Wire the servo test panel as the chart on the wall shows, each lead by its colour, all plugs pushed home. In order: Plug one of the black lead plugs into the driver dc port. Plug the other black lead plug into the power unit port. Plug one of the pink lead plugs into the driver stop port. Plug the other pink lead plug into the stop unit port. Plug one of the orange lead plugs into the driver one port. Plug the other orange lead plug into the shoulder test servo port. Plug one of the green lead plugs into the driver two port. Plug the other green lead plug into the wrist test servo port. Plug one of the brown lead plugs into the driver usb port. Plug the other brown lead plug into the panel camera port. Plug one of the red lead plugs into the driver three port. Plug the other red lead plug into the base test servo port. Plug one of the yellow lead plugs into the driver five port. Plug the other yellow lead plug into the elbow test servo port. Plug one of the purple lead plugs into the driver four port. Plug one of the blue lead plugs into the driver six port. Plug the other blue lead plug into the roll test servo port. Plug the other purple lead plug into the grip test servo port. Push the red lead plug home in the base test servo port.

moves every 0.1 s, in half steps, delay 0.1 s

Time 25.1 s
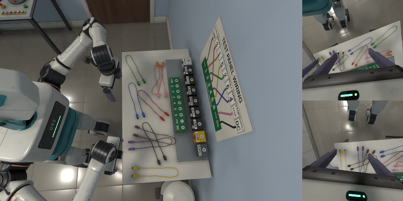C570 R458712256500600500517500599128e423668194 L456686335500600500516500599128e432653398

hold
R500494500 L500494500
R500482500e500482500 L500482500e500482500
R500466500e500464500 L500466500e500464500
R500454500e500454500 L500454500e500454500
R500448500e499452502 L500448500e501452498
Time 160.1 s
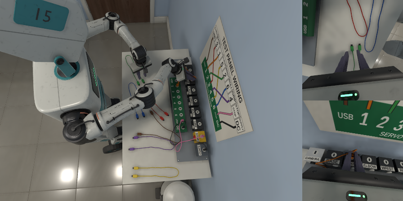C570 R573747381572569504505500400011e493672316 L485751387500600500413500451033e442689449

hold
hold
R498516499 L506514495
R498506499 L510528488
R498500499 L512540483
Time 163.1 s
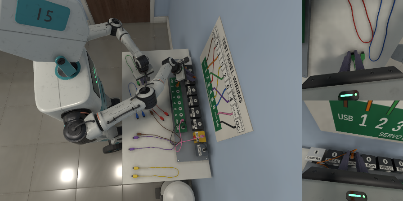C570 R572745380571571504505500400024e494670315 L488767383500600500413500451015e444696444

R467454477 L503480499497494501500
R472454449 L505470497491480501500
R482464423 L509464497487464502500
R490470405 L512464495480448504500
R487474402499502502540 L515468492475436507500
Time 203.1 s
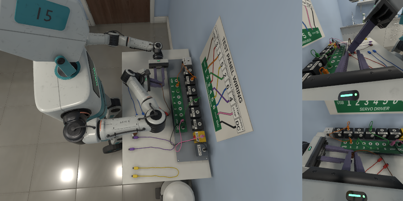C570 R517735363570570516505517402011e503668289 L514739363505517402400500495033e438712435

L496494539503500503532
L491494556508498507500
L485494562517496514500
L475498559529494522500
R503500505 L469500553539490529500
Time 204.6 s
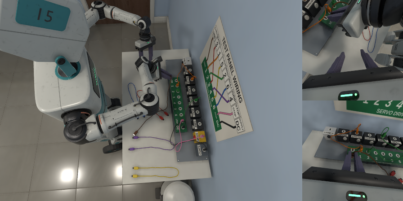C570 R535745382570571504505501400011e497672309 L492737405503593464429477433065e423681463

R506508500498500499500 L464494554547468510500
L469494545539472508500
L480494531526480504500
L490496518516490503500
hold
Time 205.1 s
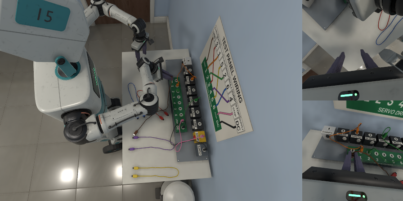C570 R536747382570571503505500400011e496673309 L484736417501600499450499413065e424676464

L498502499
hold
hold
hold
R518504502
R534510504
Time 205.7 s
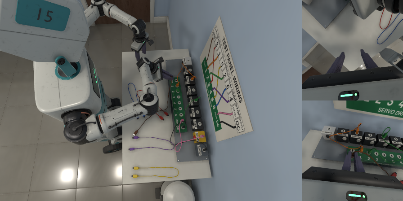C570 R537747382571571504505500400011e496673309 L484736417500600500450500413065e425676463

R532516506
R522520505
R520516504
R524506505
R529500507
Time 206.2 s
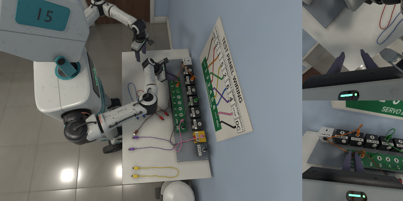C570 R544751383571571503505500400011e495676311 L484736417500600500450500413065e425676463

R533500508 L500500500500498500500
R533500508
R531500508
R523500507
R513500504
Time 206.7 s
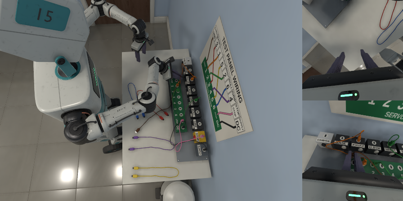C570 R553751385570571503505500400011e494677313 L484736417500600500451500413065e425676463

R497500497
R482498490
R471498487
R471498487
R478500489
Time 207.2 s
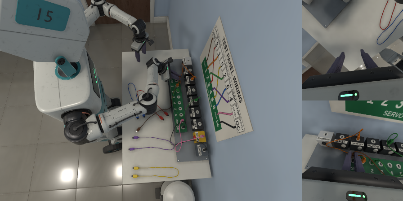C570 R549751383571571504505500400011e495677311 L484736417500600500451500413065e425676463

R487500494
hold
hold
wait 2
R500502500
R500504500
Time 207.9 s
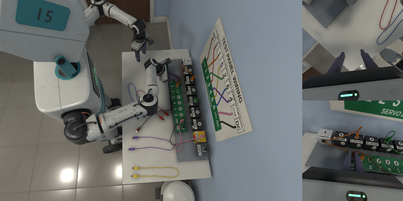C570 R547751382570571503505500400011e496676310 L484736417500600500451500413065e425676463

R500508500
R500512500
R500518500
R498524499
R498528499
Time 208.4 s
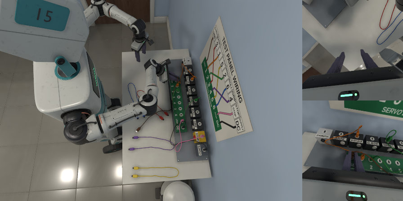C570 R547752382571570503505500400011e495678310 L484736417500600500451500413065e425676463

R498530499
R498528499
hold
L504502501
hold
R498526499
R498516499
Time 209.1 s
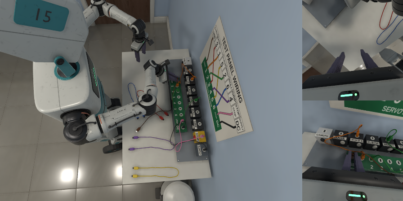C570 R547753382572569503505500400011e495679311 L483736417500600500451500413065e425676463

R498506499
R498500499
R498498499
hold
hold
R498498499500500500514
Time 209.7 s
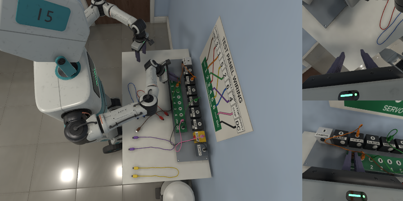C570 R547753382571571504505500400011e495678310 L484736417500600500451500413065e425676463

R498498499500500500513
hold
hold
R500498500
hold
R496494501
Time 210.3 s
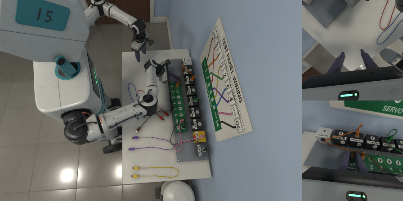C570 R547753382571571504505500400024e495678310 L484736417500600500451500413065e425676463

R487486500
R475470499e506476494
R463450497e509462490
R452438491497498501509
R440438483492494506500
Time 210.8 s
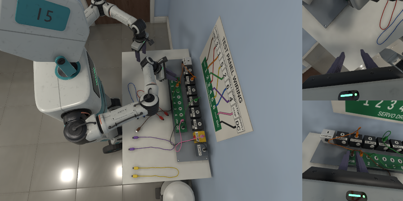C570 R540744382571571504505500400024e497673309 L484736417500600500451500413065e425676463

R433452467486486512500
R427476446477476520500
R424496428471468526500
R421504419470462530500
R420508414470458530500e515470425
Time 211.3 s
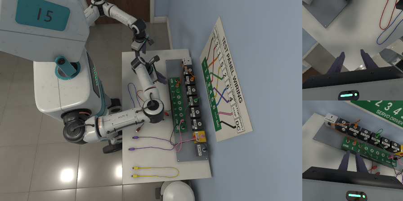C570 R521736368557582504528485405024e501663298 L484736417500600500451500413065e425676463

R418510414471456531500
R417510416475454532500
R417510416477452533500
R419514416479452533500
R422520421483452534500
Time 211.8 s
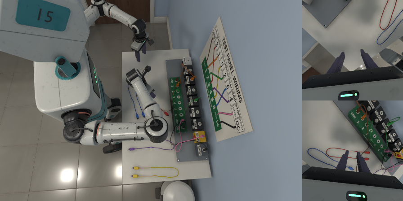C570 R499738345531595503570479431033e504658277 L484736417500600500451500413065e425676463

R432534435487452534500
R447552450490452532500
R461556465494458527500
R476544478496470520500
R487526490498484512500e498510493
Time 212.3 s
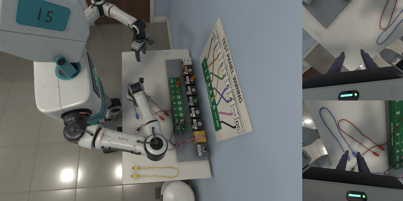C570 R484750331503600501595497468033e502663261 L484736417500600500451500413065e425676463

R497512497499494504500
hold
R500500500
hold
B500500496
B500500485
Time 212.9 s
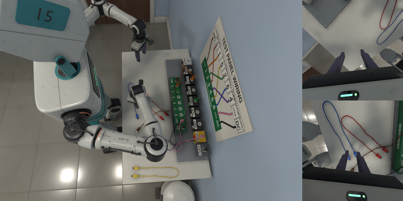C570 R483752330500600500596500473033e502665260 L484736417500600500451500413065e425676463

B500500470
R501500498 L501500498 B500500455
L501500498500502500500 B500500443
L501500498 B500500435
B500500431
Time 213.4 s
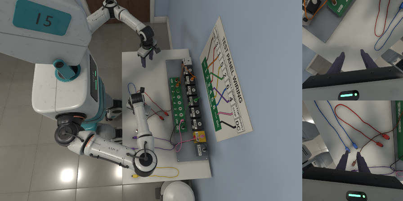C570 R482752316500600500591500458033e492665247 L496736403500600500437500422065e442676459

R499500497 B500500431
B500500435
R500500500 B500500444
B500500455
B500500469
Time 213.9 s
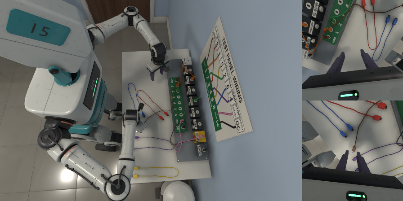C570 R476752297500600500578500437033e468665226 L510736377500600500420500439065e472676444

R499500502 B500500485
R501500503 L499500502
hold
hold
L500500500
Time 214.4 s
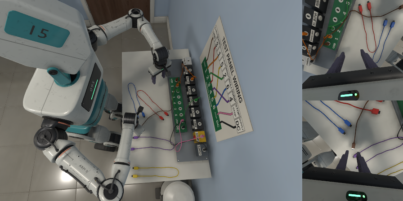C570 R474752294500600500575500434033e462665223 L512736373500600500418500443065e479676440

hold
hold
R503520503500500500494
R507542504
R507556504
R506558506
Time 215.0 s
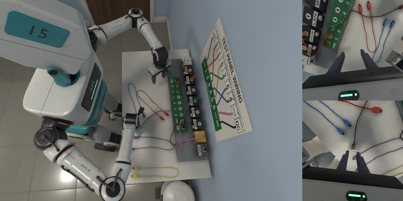C570 R475758294500600500575500434027e463667224 L512736373500600500418500443065e478676440

R503546503
R502530501
hold
R500502500500502500500
hold
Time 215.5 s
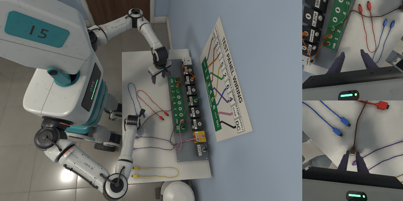C570 R476767295500600500575500434027e463674226 L512736373500600500418500443065e478676440

hold
R500500500500500500473
hold
hold
hold
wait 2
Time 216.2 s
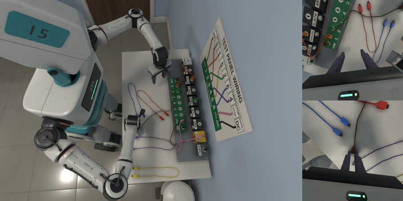C570 R476767295500600500575500434015e463674226 L512736373500600500418500443065e478676440

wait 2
R502490501503498499500 L500498485499492496500
R503476503506498500500 L499496468497484489500
R510460507515492500500 L499492443495472477500
R517448512527484500500 L497490424491460470500
R524444518540478500500 L496488411487452467500
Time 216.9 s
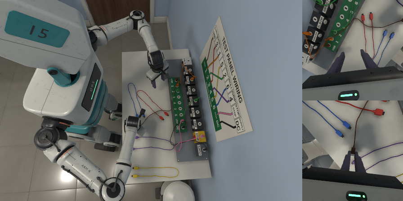C570 R478760296500600508578505438015e461671223 L512735364512599498429507430065e480677437

R531446522549474497500 L499486403484450466500
R540454525552474493500 L499484403480450464500
R547464525555474492500 L497484403476450463500
R554474527554474488500 L497484403470452463500e534516404
R563480528553476483500 L497484403467456465500e533490399
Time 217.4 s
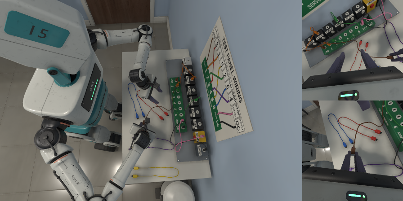C570 R488748303497585552591524466015e447673209 L511731337546589494472509404065e491683417

R563484526554478481500 L495482408466460468500e529470394
R563484526555480479500 L495482417467464471500e523462394
R563482526555482477500 L498486439476472478500e513464412
R562480523553486477500 L500492460483484486500e505476445
R560480523551488476500 L500496481491492495500e501488475
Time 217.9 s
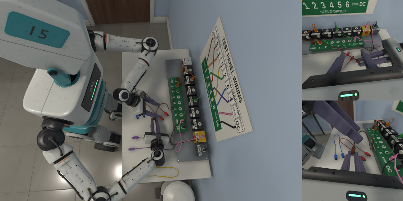C570 R505743310495549587598517496015e445691212 L510726316570571492504485401065e498676390

R556482522550492476500 L499500496496498499500e500496494
R543486516538496480500
R529492509523498486500
R513496504511498493500
hold
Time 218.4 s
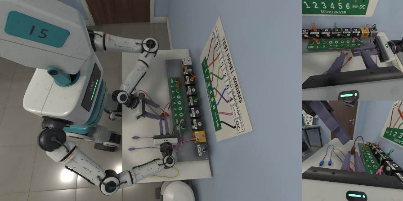C570 R517739314495517598600500505015e451705227 L510726315571570491505482402065e498674386

R500500500
hold
L502502501
L511510499e501490503
L524522497e503476503
L532532497e503472503
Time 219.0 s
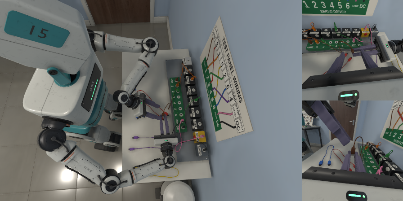C570 R517739314495517598600500505015e451705228 L512728315571570491505483402065e498674387

L537534497e501480498
L528526496500500500500e501490503
L517516499e499498497
L506508500e499502497
hold
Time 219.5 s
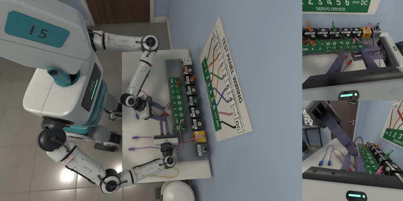C570 R517739314495517598600500505015e451705228 L519735314572569492505483402065e498669387

hold
L500500500500500500460
L500500500500500500460
L500500500500500500460
L500500500500500500460
L500500500500500500471
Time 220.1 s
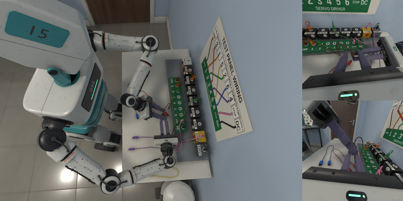C570 R517739314495517598600500505015e451705228 L519735314572569492505483402029e498670387

hold
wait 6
R500500500500500500518
hold
hold
hold
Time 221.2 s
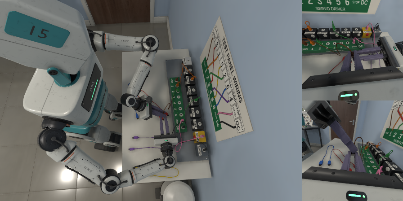C570 R517739314495517598600500505015e451705228 L519735314572569492505483402011e498670387

hold
hold
R500498494
R502496482
R504494468498500499500 L501500504
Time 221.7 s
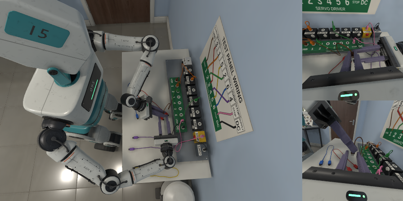C570 R517738313495517598600500505033e451705228 L519735314572569492505483402011e498670387

R505494458493500496500 L500500513502500501500
R510494469482498490500 L504500535
R514496494470494482500 L508498563502500501500
R515500519461492477500 L512498590502500501500
R518502531454490473500 L512498602504500499500e486482598
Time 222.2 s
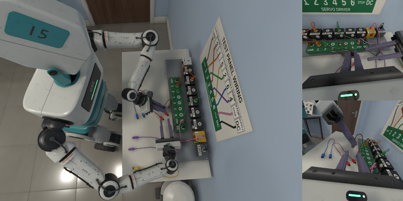C570 R520737307495534594599491509033e452699224 L520735324571570492505484401011e498669395

R520502536452486472500 L513498607504500499500e476478604
R520502536451484474500 L514498609506500500500e467478607
R519504533451484476500 L514500609e455484610
R518504529450482478500 L512498609504498501500
R516512524450478480500 L512498609504498501500
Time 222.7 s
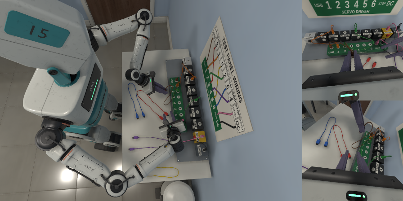C570 R525738316496573568592476530033e463684228 L524734354571570495505488401011e490664424

R514522517451478483500 L514500609506500500500e420486603
R512532510450476485500 L515498607
R511538505450474486500 L513498607504498501500
R509538505451474489500 L514498609504498501500
R508536502455476490500 L517498608504500499500
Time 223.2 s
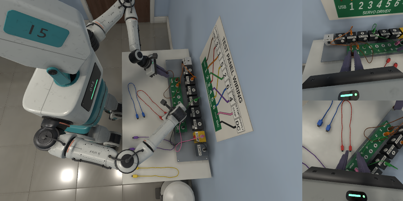C570 R528746320498596527578485561033e475671248 L527734383571571498505492400011e466662452

R506530502461480492500 L525498602504500499500
R504520501472484495500 L540498592504498499500
R502510501484492499500 L559496579504500499500
R503506499494498500500 L575494569504500499500
L580498560504500501500
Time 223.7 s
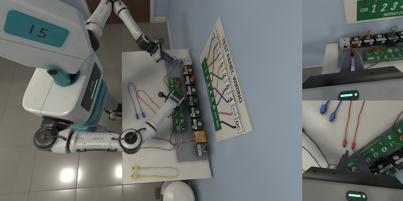C570 R529752320500600500568500573033e478669267 L539733409571570500505495400011e444664463

L577508549504500501500
L567520533504498499500
L555534517504498499500
L542538507504500499500
L528530505
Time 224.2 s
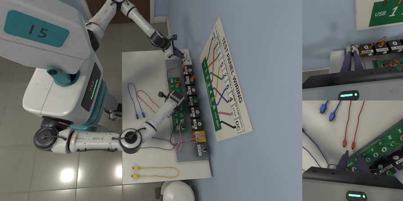C570 R529752320500600500568500573033e478669268 L557738419570571503506499400011e453663460

L515518500
hold
hold
hold
hold
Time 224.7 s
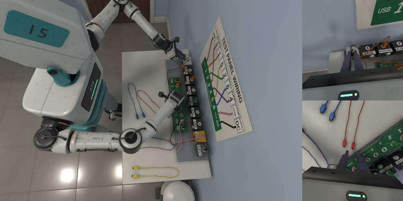C570 R529752320500600500568500573033e478669268 L560741419571571504505500400011e457664458

hold
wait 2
R495520503500502500489 L512500502
R492542506500504500500 L526500504
R489556507500506500500 L537504503
R491558508500506500500 L543506503
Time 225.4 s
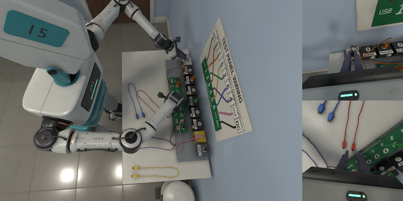C570 R529756321500600500569500572033e478672268 L563741419571571504505500400011e459664457

R494546505e496518507 L535508502e529494482
R497530501e498512506 L523508501
R500512500 L511508499
L503510499
L502510501
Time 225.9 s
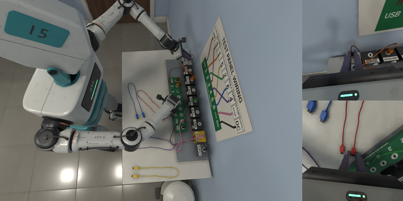C570 R527767322500600500571500570022e477677271 L570744420571571504505500400011e465663453

L500510500
L500512500
L500512500
L498516499
L498522499
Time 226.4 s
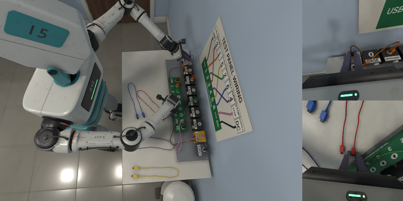C570 R527767322500600500571500570022e477677271 L571746420571570504506500400011e466665452

L498528499
L498532499
hold
hold
hold
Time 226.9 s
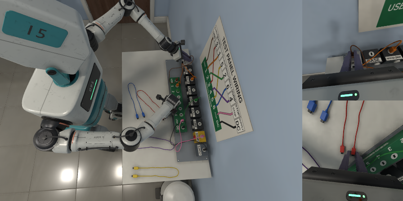C570 R527766322500600500571500570022e477677271 L571748420572569504506500400011e466666452

hold
L498528499
hold
R504504501
R506504502
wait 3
L498516499
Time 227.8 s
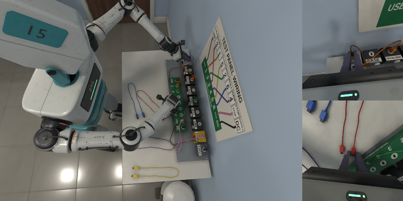C570 R527767322500600500571500570022e477677271 L571748420572569504506500400011e466666452

L498506499
L498500499
L498498499
R500500500
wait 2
R500500500500500500478 L498498499500500500514
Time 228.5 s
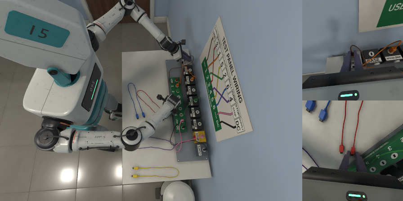C570 R528767322500600500571500570022e477677271 L571748420571570504505500400011e466665452

L498498499500500500513
hold
hold
hold
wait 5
R498500499
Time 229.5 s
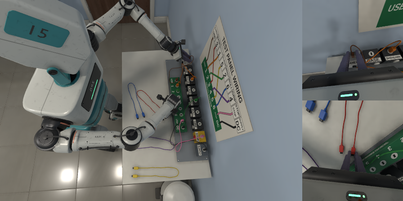C570 R528767322500600500571500570015e477677271 L571748420571570504505500400024e466665452

hold
R498500499
hold
hold
hold
R500490500502502501500 L494490500
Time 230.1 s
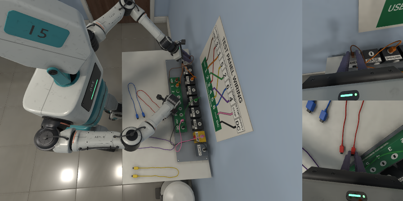C570 R527767322500600500571500570015e477677271 L571748420571570504505500400024e466665452

R500478500504504499500 L484480499
R497468503515508500500 L471462497
R496464507529514503500 L461448496
R493464508540520506500 L454440492
R492466512550524509500 L449440482499500502540
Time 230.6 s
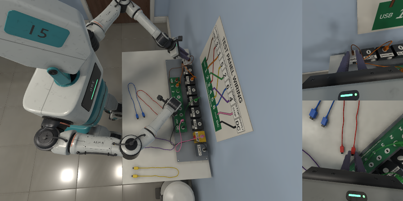C570 R527760323500599515577490563015e477674262 L563738419571570504505500400024e459664456

R492466512553526512500 L449452461497500501540
R492466512554524515500 L450470438497500501540e493492502
R492466512553524517500 L451486422496500501540e513492493
R493466508553522519500 L452496412496500501540e530492484
R489466507552520522500 L453498410496500499520e541494477
